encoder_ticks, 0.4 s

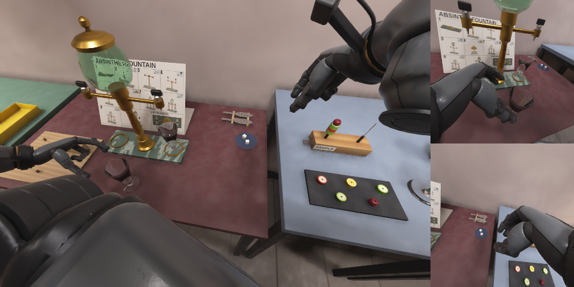R joints 85 55 -51 135 73 -87 99, 445 50 388, -4 31 -95, 100 9 -1, 24, tips 17 26 124, 25 67 125, 6 67 125, -13 41 67. L joints -50 18 68 121 108 -85 -4, 167 518 148, 29 -65 -70, -92 -40 0, 84, tips 16 3 124, 28 -97 125, 6 -97 125, -13 -40 67. Torso joints 572. Camera 115 41 601, 53 33 -78, 53 -85 0
3015,2674,1467,3581,2877,1056,3173,24,17,26,124,25,67,125,6,67,125,-13,41,67,1480,2250,2823,3424,3275,1082,2000,84,16,3,124,28,-97,125,6,-97,125,-13,-40,67,572

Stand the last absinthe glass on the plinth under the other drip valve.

3014,2675,1467,3581,2877,1057,3172,24,17,26,124,25,67,124,6,68,125,-13,41,66,1478,2241,2816,3435,3269,1087,2002,83,16,3,124,28,-97,125,6,-97,125,-13,-40,66,572
